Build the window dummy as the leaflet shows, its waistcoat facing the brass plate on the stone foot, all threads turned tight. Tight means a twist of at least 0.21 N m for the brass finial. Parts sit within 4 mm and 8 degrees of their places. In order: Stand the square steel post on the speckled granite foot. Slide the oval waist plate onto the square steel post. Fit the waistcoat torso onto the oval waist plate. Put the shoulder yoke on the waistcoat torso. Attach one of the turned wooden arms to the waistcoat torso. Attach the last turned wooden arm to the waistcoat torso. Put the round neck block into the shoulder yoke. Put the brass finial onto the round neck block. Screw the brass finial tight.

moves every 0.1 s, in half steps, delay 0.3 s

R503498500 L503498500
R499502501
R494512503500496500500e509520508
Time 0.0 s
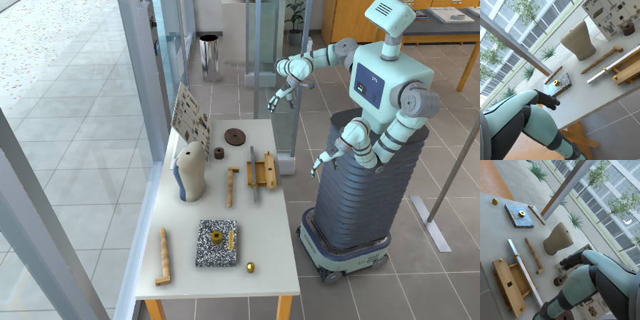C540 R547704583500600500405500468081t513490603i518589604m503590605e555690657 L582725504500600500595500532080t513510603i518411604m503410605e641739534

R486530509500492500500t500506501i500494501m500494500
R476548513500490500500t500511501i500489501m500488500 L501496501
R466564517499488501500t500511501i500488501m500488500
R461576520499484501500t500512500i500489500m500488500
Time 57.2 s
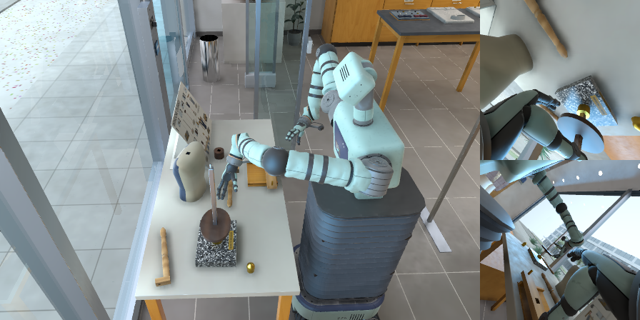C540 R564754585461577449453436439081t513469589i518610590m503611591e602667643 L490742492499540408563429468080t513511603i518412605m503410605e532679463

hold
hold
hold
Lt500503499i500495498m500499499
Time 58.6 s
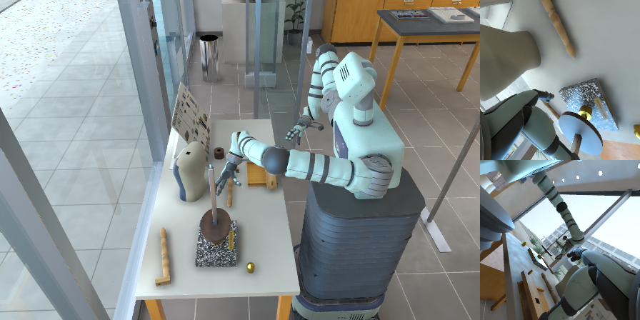C540 R564754585461577449453436439081t513469589i518610590m503611591e602667643 L490741492502545411567434468080t511531590i517391593m503390592e532676461

B501496489
B502490472
Li500501499 B503485455
L501496507500500500500 B504481443
B504479439
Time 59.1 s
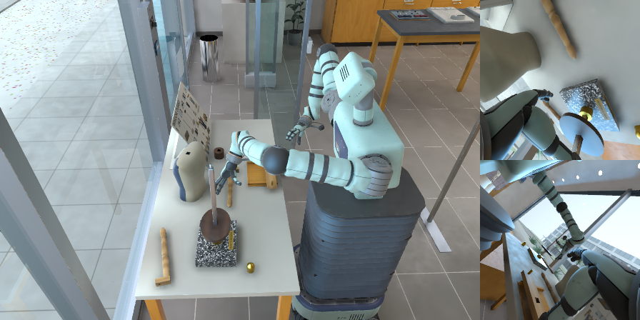C540 R564753586460577450453436440081t513469589i518610590m503611591e604667644 L489741494501546411567434466080t513531589i518389590m503389591e531676463

B504480440
B504483449
B503488463
B501494481
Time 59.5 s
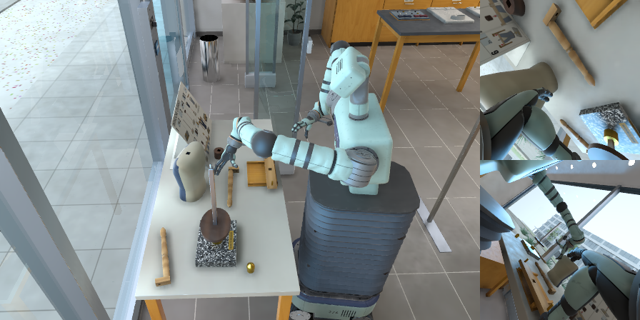C540 R577754605452577457442436450081t513469589i518610590m503611591e629667655 L486741529485546412560434455080t513531589i518390589m503389591e521676493

hold
hold
hold
hold
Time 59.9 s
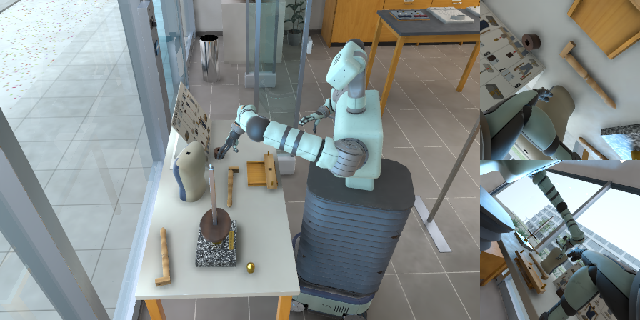C540 R585754614448577462438436455081t513469589i518610590m503611591e638667658 L487741546476546414555434450080t513531589i518390589m503389591e519676503

hold
hold
hold
hold
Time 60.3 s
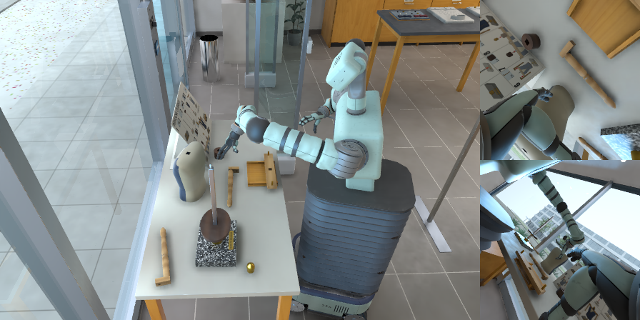C540 R584754613448577462438436455081t513469589i518610590m503611591e638667658 L487741545477546414555434449080t513531589i518390589m503389591e519676504

L501496499
L500494508504502501500
L499486530511504506500e501512507
L496476555521506510500e502522510
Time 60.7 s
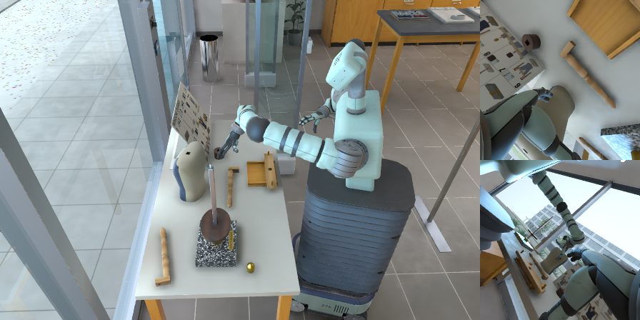C540 R585754613448577462438436455081t513469589i518610590m503611591e638667658 L487741545477546414555434449080t513531589i518390589m503389591e519676504

L491462575531506514500e502530513
L484448588540504517500e504532516
L475434588547500518500e504538518
L465424578553494521500e504544516
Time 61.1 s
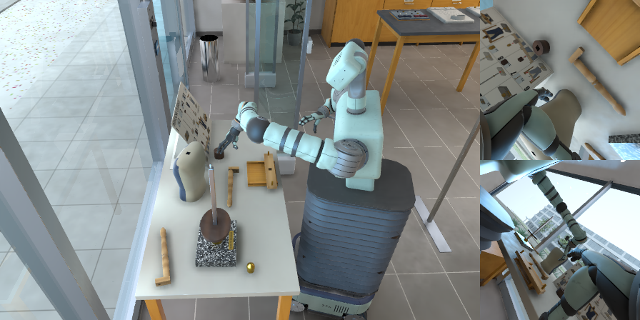C540 R585754613448577462438436455081t513469589i518610590m503611591e638667658 L487739552473552419556440443080t513531589i518390589m503389591e520678505

L453420557554484519500e506546514
L441424529552474515500e509548514
L431442499547466512500e510550513
L425466471540462508500e510548510
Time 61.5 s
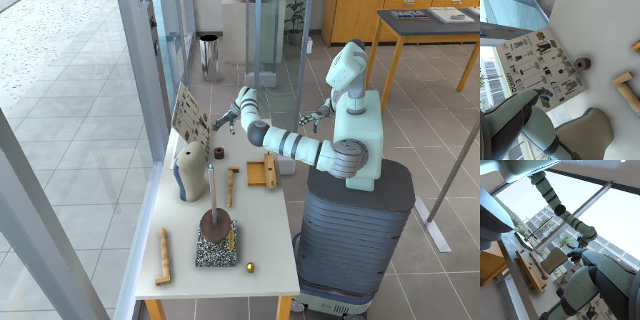C540 R585754613448577462438436455081t513469589i518610590m503611591e638667658 L481726572465572440563470428080t513531589i518390589m503389591e520686508

L426490450533458501500e510544504
L434512436524458498500e509542506
L447530434516462496500e510538504
L461536440510470493500e509530503
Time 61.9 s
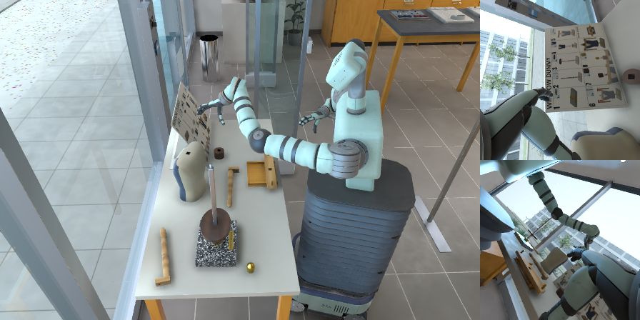C540 R585754613448577462438436455081t513469589i518610590m503611591e638667658 L467715575472587460580499440080t513531589i518390589m503389591e522696511

L474532452506478494500e506522503
L487522468503484497500e504514501
hold
L501500493
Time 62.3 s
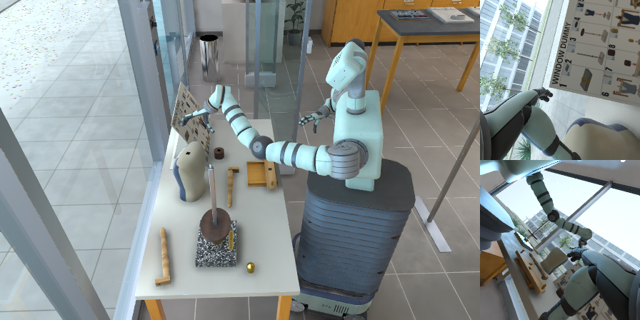C540 R584754613448577462438436455081t513469589i518610590m503611591e638667658 L455720562486593467593501464080t513531589i518390589m503389591e524703512

hold
L503496497
hold
L501502496
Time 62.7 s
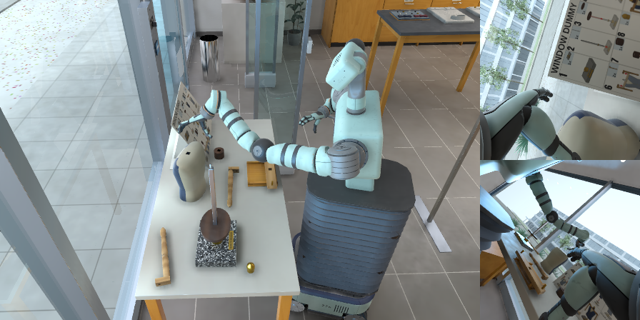C540 R585754613448577462438436455081t513469589i518610590m503611591e638667658 L453724559490594467596500471080t513531589i518390589m503389591e524706511

L500512492t500499501i500501501m500502501
L500524486t500496503m500501500
L498538482i500503502m500502501
L497548477500498500500t500498502i500503503m500503503
L497554477t500499501i500501501m500501501
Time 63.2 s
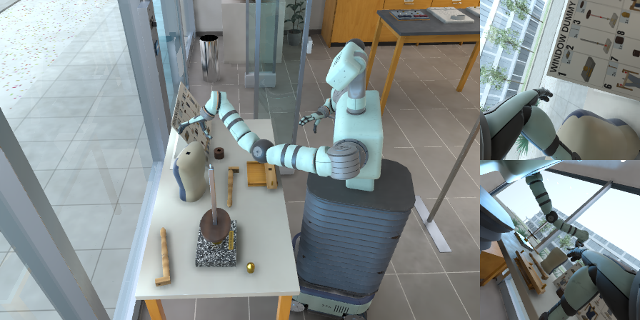C540 R585754613448577462438436455081t513469589i518610590m503611591e638667658 L453725558490594467596500471080t513531589i518390589m503390591e524707511

L497548480t500502498i500499499
L500536483t500499501i500501500m500501500
L501522487t500496503i500504503m500503502
L500512492t500498502i500502502m500502502
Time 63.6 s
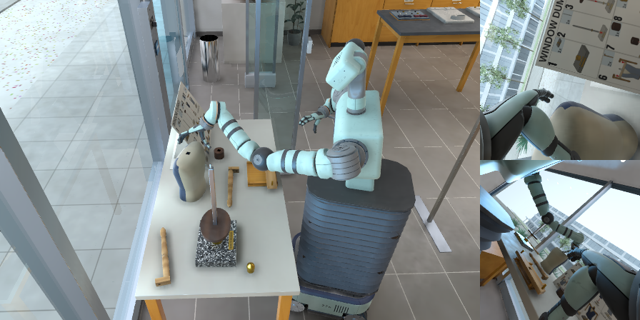C540 R585754613448577462438436455081t513469589i518610590m503611591e638667658 L452736554490594467596500472080t513528592i518393592m503392593e525714507

L500504494t500497502i500500501m500501501
Lt500502498
Lt499500500i500501501m500501501
Lt500502499i500501501m500500501
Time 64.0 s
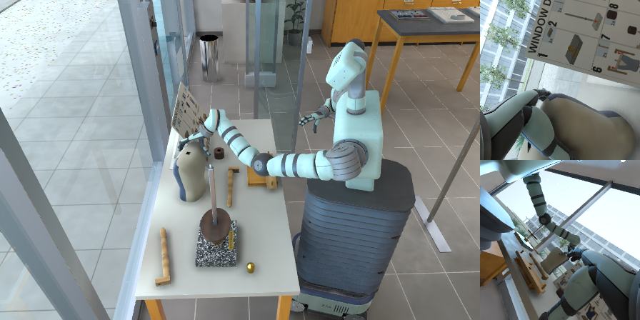C540 R585754613448577462438436455081t513469589i518610590m503611591e638667658 L451742552490594467596500472080t513526594i518395593m503394594e525718505

Lt500497502i500506504m500505503
Lt500496503m500505504
Li500506504m500506504
Li500504503m500505503
Lt500498501i500504503m500505503
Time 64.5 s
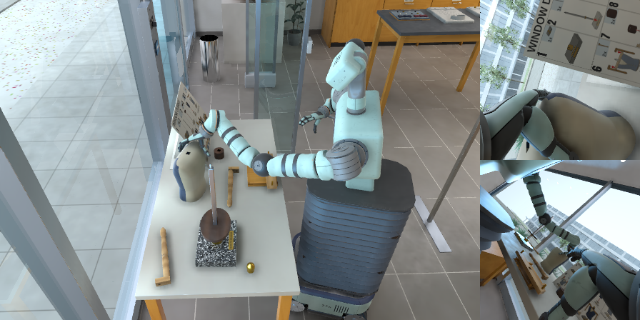C540 R585754613448577462438436455081t513469589i518610590m503611591e638667658 L451743552490594467596500472080t513526594i518397595m503396596e525718505

Lt500498501i500504503m500505503
Lt500497502i500505503m500499500
Lt500497502i500506503m500499499
Lt500496502i500501500
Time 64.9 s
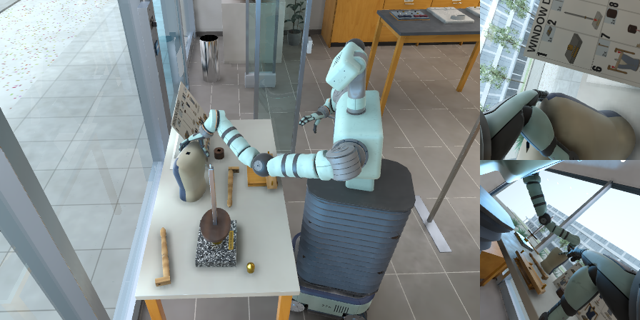C540 R585754613448577462438436455081t513469589i518610590m503611591e638667658 L451743552490594467596500472080t513522597i518402599m503402600e525718505

Lt500496502
Lt500497502
Lt500498502
Lt500498501i500499499
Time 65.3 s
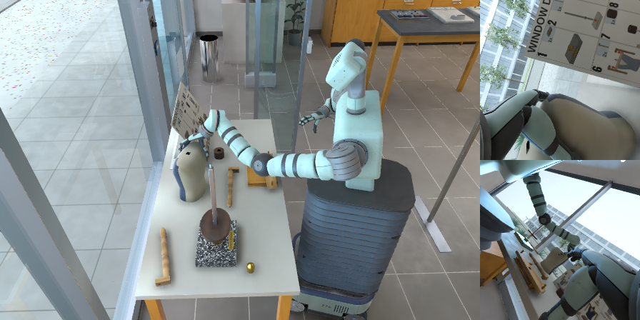C540 R585754613448577462438436455081t513469589i518610590m503611591e638667658 L451742552490594467596500472080t513518599i518405601m503401600e525718505

Lt500497501i500502501m500502501
Lt500496501i500503502
Lt500495501i500505502m500504501
Lt500494502m500503501
Lt500493502i500505502
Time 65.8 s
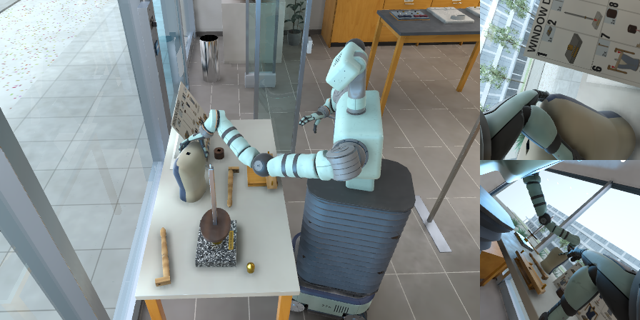C540 R585754613448577462438436455081t513469589i518610590m503611591e638667658 L451742552490594467596500472080t513516601i518404600m503401600e525718505

Lt500492503
Lt500491503i500505502m500502501
L503498497500502500500t500490503i500506502m500503501
L506498497500506500500t500488503i500507502m501504501
L511496497500510500500t500486503i501508502
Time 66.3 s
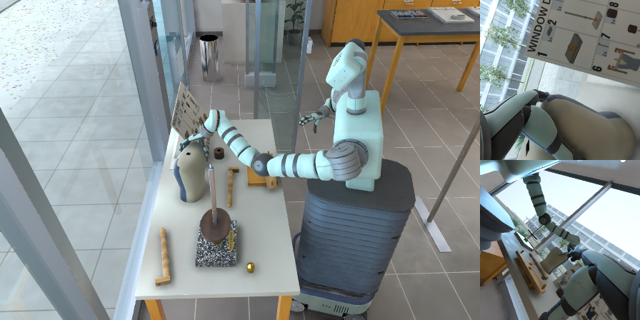C540 R585754613448577462438436455081t513469589i518610590m503611591e638667658 L451742552490594467596500472080t513515601i517406601m503404601e525718505

L518496496500518500500i501509503m501505501
L525496491501526499500t501486504i500510504m500506502
L528496488501532499500t500485504i499511504m500507502e497528455
L531496486500534500500t500484504i499512504e494522446
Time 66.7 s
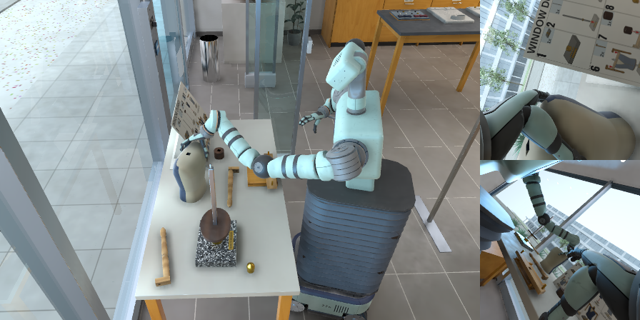C540 R585754613448577462438436455081t513469589i518610590m503611591e638667658 L452742552489594467595500468080t512513601i517406601m503404601e525720503

L531498486500536500500t499482504m500507502e498522451
L531498486500536500500
L528498486500536500500
L528498486500536500500
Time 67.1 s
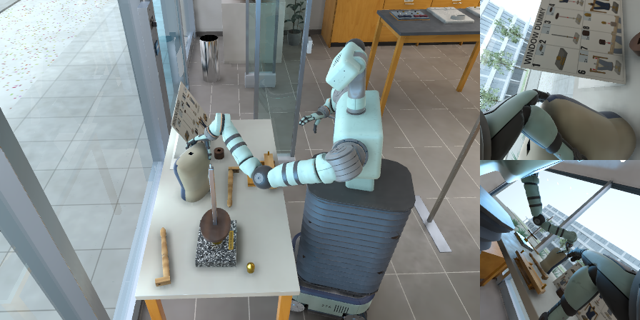C540 R585754613448577462438436455081t513469589i518610590m503611591e638667658 L457742550482594471585500447080t513514602i518407602m504404602e525726494

L527498484500536500500
L525498483501536499500
L525498483501534499500
L524498481500534500500
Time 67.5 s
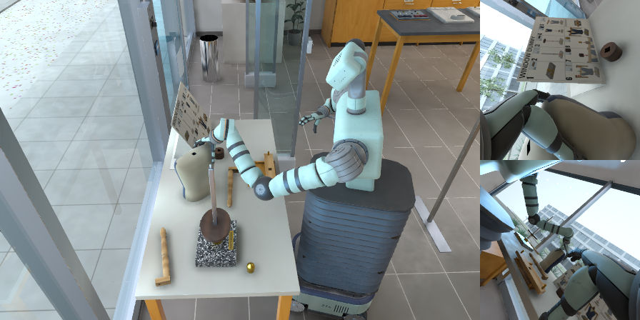C540 R585754613448577462438436455081t513469589i518610590m503611591e638667658 L463742548474594477568500426080t513513602i518407602m503405602e526731485

L522498480500536500500
L520498480501536499500
L520496480500536500500
L520496480500536500500
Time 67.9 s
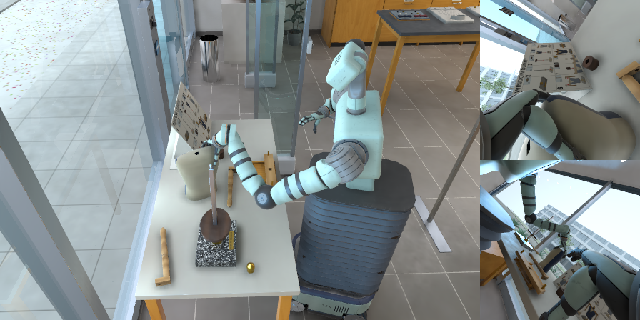C540 R585754613448577462438436455081t513469589i518610590m503611591e638667658 L469742545469594484546500411080t512513602i518407602m504404602e527734477

L518498481501536499500
L515498481500534500500
L515498481500534500500
L513498479500536500500
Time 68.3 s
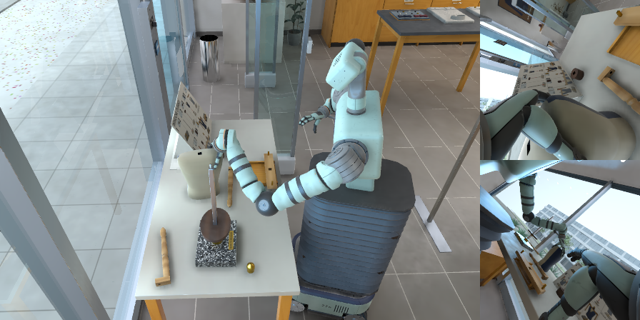C540 R584754613448577462438436455081t513469589i518610590m503611591e638667658 L473742542466594493519500402080t512513602i518407602m504404602e528735470

L510496479500536500500t501482503m499507501
L505498480500534497500
L501498482500536497500
L498496482500536500500e493490504
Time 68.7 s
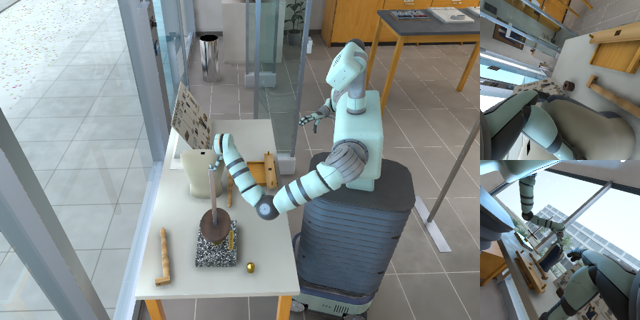C540 R585754613448577462438436455081t513469589i518610590m503611591e638667658 L476742538465594503493500400080t512513602i518407602m504404602e528734465

L496498482501536501500
L493498485500536500500t496482503m501506501
L491498483501536499500
L490498485501536499500t494482503i501511503
